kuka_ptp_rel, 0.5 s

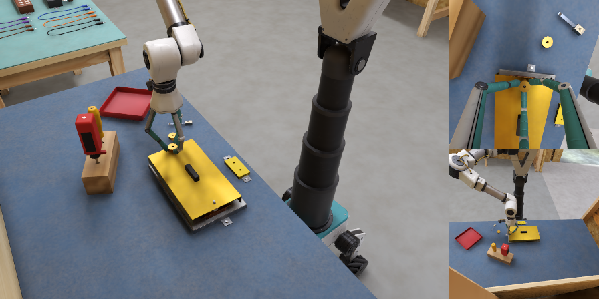R joints 90 41 -124 114 75 -59 -74, 494 -169 67, 0 0 -100, -87 49 0, 20, tips 0 -15 198, 15 9 199, -14 8 199. Torso joints 528. Base. Camera 885 591 808, -45 -59 -67, -79 61 0

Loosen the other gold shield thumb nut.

PTP_REL {A1 0.46, A2 0.33, A3 -0.38, A4 0.67, A5 -0.74, A6 0.27, A7 -61.86}
GRIP(23.5)
SET_torso({t1 -2.5})
